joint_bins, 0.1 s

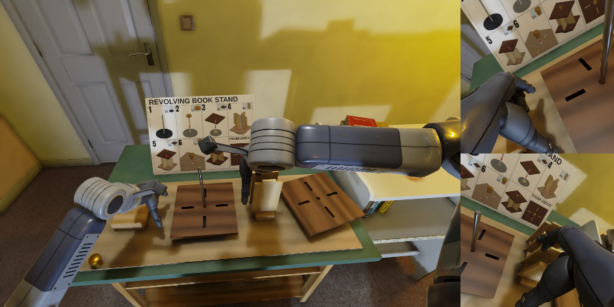R joints 32 106 -86 111 69 -84 93, 472 -70 214, 2 9 -100, 99 -17 0, 96, tips 15 -12 123, 23 103 125, 6 95 126, -10 40 66, -21 39 59. L joints 55 41 -68 108 33 -80 34, 507 176 76, 1 -21 -98, -100 -1 0, 67, tips 15 10 124, 15 -101 125, 7 -44 75, -10 -40 66, -21 -39 60. Torso joints 534. Base. Camera 118 -5 605, 76 -5 -64, -7 -100 0

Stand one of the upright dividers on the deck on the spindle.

128 128 128 128 128 128 128 255 128 128 128 128 128 128 128 130 128 128 128 128 128 128 128 128 128 128 128 128 128 128 178 128 128 128 128 128 128 128 128 128 128 128 128 128 128 128 128 128 128 128
